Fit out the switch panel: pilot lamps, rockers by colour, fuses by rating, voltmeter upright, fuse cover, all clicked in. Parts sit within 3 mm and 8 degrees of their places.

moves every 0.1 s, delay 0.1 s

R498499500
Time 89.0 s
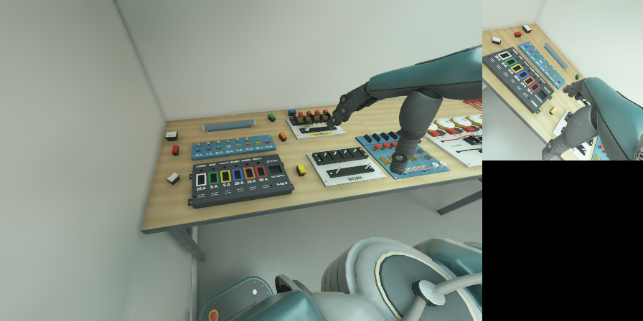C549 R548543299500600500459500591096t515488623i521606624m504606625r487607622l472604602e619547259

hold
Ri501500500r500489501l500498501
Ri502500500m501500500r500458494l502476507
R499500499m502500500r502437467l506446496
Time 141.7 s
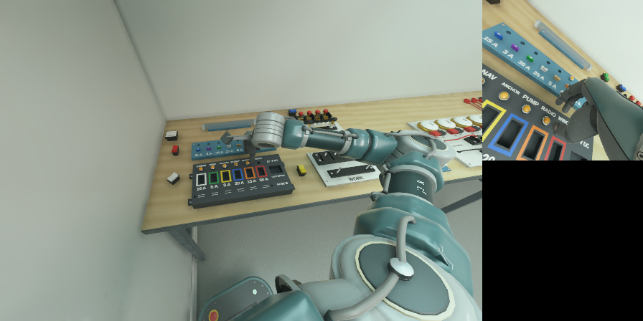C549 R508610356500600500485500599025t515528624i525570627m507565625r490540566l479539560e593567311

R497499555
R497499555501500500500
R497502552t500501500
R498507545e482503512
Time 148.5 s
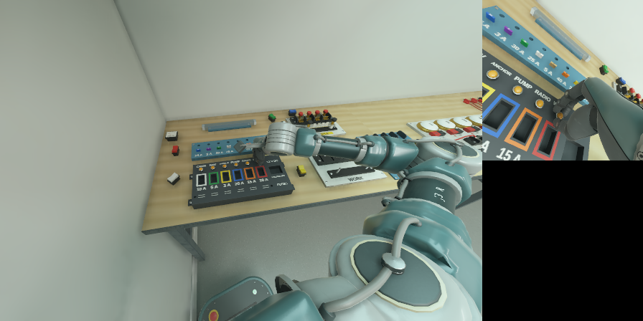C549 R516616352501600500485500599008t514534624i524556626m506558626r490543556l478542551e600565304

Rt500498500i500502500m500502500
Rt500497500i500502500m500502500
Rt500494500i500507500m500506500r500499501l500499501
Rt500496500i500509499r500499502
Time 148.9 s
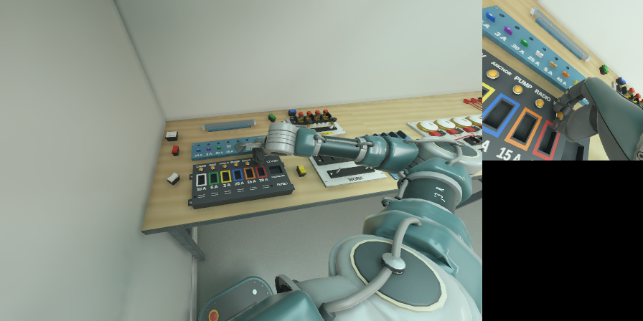C549 R517616352501600500485500599013t514532624i525558626m506561626r490543556l478542551e600565304

Ri499506499r500498506l501498505
Rt501500500r500499504l501499504
R499498499m500500499r500499506l501499506
R499493499r500499505
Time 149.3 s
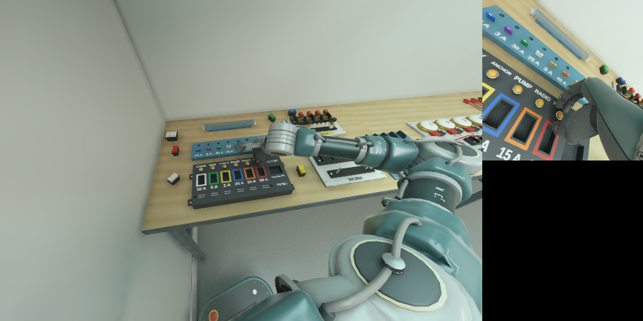C549 R517616352501600500485500599023t514528624i524566625m506566626r490541560l479540555e600565304

R500487499l500499504
R503487496l500500502
R505491492r500500501l500500501
R506496490
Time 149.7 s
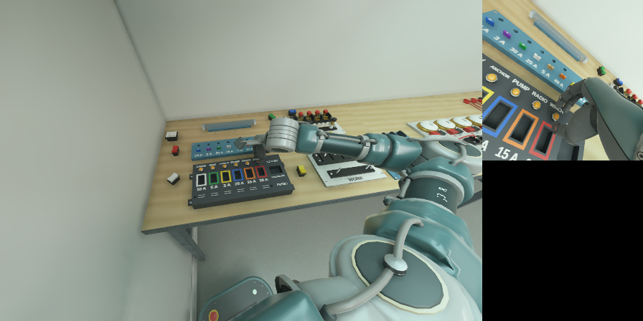C549 R517612352501600500485500599022t515528624i524566625m506566625r490540565l479539559e600564303

R505500490
R503505493
R501509497
R500516500
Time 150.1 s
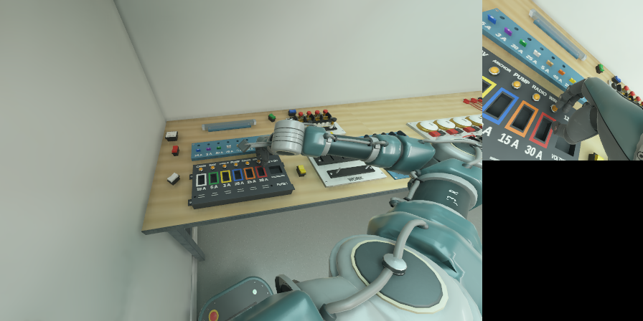C549 R519612349501600500485500599022t515528624i524566625m506566625r490540566l479539559e602563301

R500520500i500500501
R500520498
R501519496497500499500i501505503
Ri501507504
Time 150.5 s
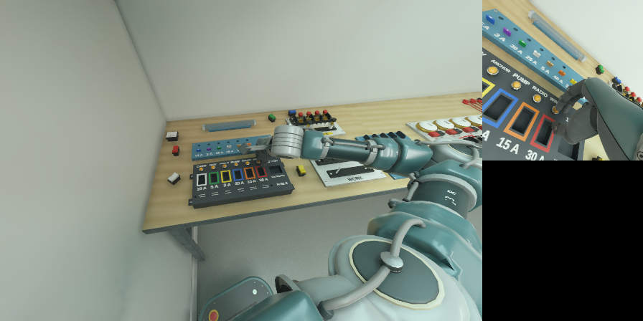C548 R519614351499600504485496599020t515528624i523560623m506566625r490540566l479539559e603563302

Ri502508504
R501517495i502509504
R501509496i502511504
R501500496i502511505
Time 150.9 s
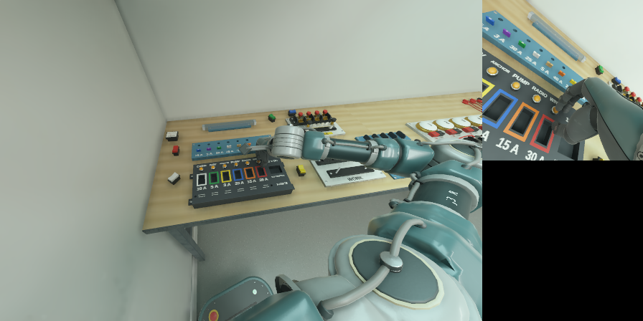C548 R519614351498600504485496599020t515528624i523560623m506566625r490540566l479539559e603563301

R500491497i502511504
R500484499i501510503
R498486499i499499499
R499493498i499494498
